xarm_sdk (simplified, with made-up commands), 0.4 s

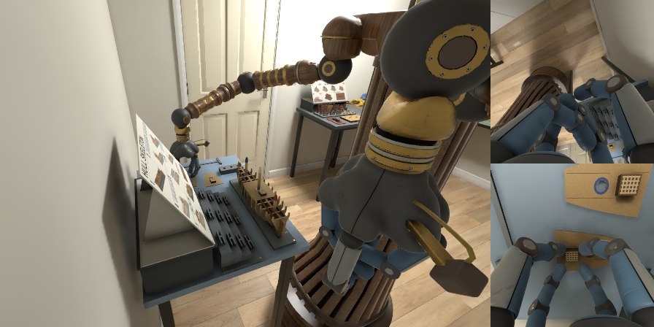R 673 -465 31, -1 0 -100, 71 71 0, 38, tips 0 -28 179, 28 0 179, 0 29 179, -29 0 179. L 581 411 357, -1 0 -100, 94 35 -1, 5, tips 0 17 167, -25 0 113, -1 -7 177, 15 0 151. Base. Camera 812 544 645, -36 -80 -49, -92 39 4
right.set_servo_cartesian([673.1, -464.8, 31.0, -179.9, -0.5, 134.9])
right.set_gripper_position(165)
right.move_thumb(0.0, -28.5, 178.9)
right.move_index(28.3, 0.1, 179.1)
right.move_middle(0.2, 29.0, 179.0)
right.move_ring(-29.1, -0.1, 179.0)
left.set_servo_cartesian([581.1, 410.6, 356.8, -179.7, -0.4, 110.3])
left.set_gripper_position(21)
left.move_thumb(0.0, 17.0, 167.4)
left.move_index(-25.2, 0.1, 112.9)
left.move_middle(-0.5, -7.4, 177.4)
left.move_ring(15.1, 0.3, 151.4)
base.move(0.0, 0.0, 0.0)

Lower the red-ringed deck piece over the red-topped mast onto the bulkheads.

right.set_servo_cartesian([672.7, -464.0, 26.7, -179.9, -0.3, 134.9])
right.set_gripper_position(167)
right.move_thumb(0.0, -28.0, 178.8)
right.move_middle(0.6, 30.1, 179.4)
right.move_ring(-29.9, 0.1, 179.6)
left.set_servo_cartesian([581.2, 410.5, 356.9, -179.7, -0.4, 110.3])
left.move_thumb(0.0, 17.0, 166.9)
left.move_index(-26.3, 0.0, 113.5)
left.move_middle(-0.4, -8.1, 176.7)
left.move_ring(17.5, 0.3, 149.2)
base.move(0.1, 0.0, 0.0)
